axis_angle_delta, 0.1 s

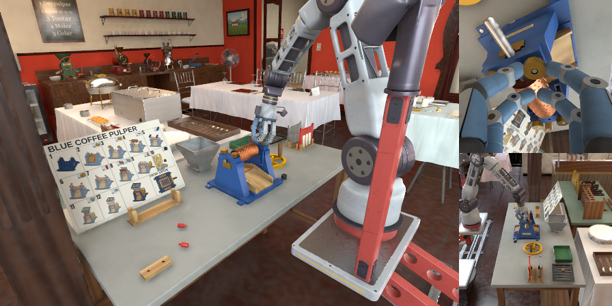R 754 -98 182, 8 24 -97, -93 36 1, 22, tips 18 -20 147, 18 19 146, -18 9 143, -18 -8 143. Base. Camera 107 699 550, 67 -64 -38, -70 -71 -3

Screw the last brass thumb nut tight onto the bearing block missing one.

position: -0.5 0.1 0.3; rotation: 0.00 0.00 1.00 18.5; gripper: 2.4; thumb: -0.1 0.0 0.0; index: 0.0 0.1 0.0; middle: 0.0 0.1 0.0; ring: 0.0 0.0 0.1
base: 0.0 0.0 0.0
